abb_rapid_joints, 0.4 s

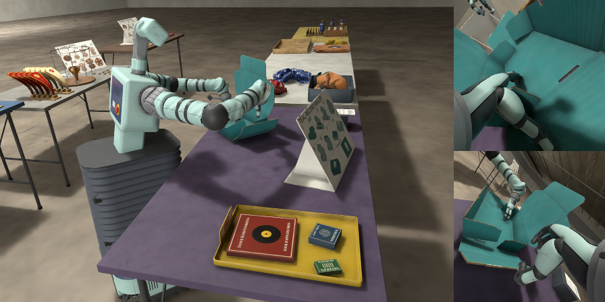R joints 47 89 -28 108 137 -54 -26, 518 -266 156, 15 25 -96, 48 83 29, 29, tips 13 11 91, 13 67 91, 5 37 62. L joints 68 47 -52 84 115 -73 -26, 563 101 -2, 2 -2 -100, -8 100 -2, 81, tips 14 31 88, 17 -111 90, 3 -110 91. Torso joints 154. Base. Camera -257 -1576 698, 38 82 -43, 89 -45 -6
T_ROB_R: MoveAbsJ [46.6,88.7,-27.6,108.3,137.0,-53.8,-25.9], vmax, fine, tool0;
T_ROB_R: g_MoveTo 28.9;
T_ROB_R: Set_thumb [13.4,10.8,90.5];
T_ROB_R: Set_index [13.1,67.5,91.3];
T_ROB_R: Set_middle [5.3,37.0,62.3];
T_ROB_L: MoveAbsJ [67.7,47.2,-51.6,84.3,115.0,-73.0,-25.9], vmax, fine, tool0;
T_ROB_L: g_MoveTo 80.6;
T_ROB_L: Set_thumb [14.4,31.4,88.2];
T_ROB_L: Set_index [17.4,-110.6,89.7];
T_ROB_L: Set_middle [3.4,-110.3,90.6];
Set_torso [153.7];
Set_base [0.0,0.0,0.0];

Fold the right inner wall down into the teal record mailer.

T_ROB_R: MoveAbsJ [32.8,92.9,-19.0,101.8,148.3,-54.8,-39.2], vmax, fine, tool0;
T_ROB_R: g_MoveTo 28.2;
T_ROB_R: Set_thumb [13.3,10.9,90.4];
T_ROB_R: Set_index [13.2,68.0,91.1];
T_ROB_R: Set_middle [5.3,37.0,62.4];
T_ROB_L: MoveAbsJ [68.0,46.5,-52.5,82.9,114.9,-73.8,-25.9], vmax, fine, tool0;
T_ROB_L: Set_thumb [15.4,30.4,89.2];
T_ROB_L: Set_index [17.4,-110.6,89.8];
T_ROB_L: Set_middle [4.7,-107.1,93.4];
Set_base [0.1,0.1,0.0];
